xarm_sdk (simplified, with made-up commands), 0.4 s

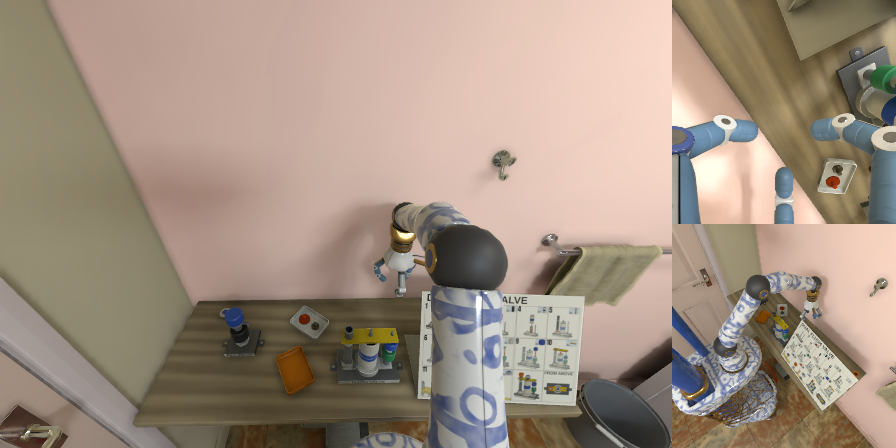R 579 -44 181, 0 -1 -100, -52 85 -1, 54, tips 0 -35 136, 31 17 136, -30 18 136. Base. Camera 28 150 776, 83 -1 -55, -2 -100 0
arm.set_servo_cartesian([578.7, -43.5, 181.3, -179.6, -0.1, -148.6])
arm.set_gripper_position(322)
arm.move_thumb(0.0, -34.6, 135.9)
arm.move_index(30.6, 17.1, 136.4)
arm.move_middle(-30.3, 17.6, 136.3)
base.move(0.0, 0.0, 0.0)

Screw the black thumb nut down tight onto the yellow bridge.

arm.set_servo_cartesian([579.0, -43.8, 181.1, -179.7, -0.1, -148.6])
arm.move_thumb(0.0, -34.9, 136.5)
arm.move_index(30.2, 17.9, 136.8)
arm.move_middle(-30.2, 17.6, 136.7)
base.move(1.7, -95.6, 0.1)
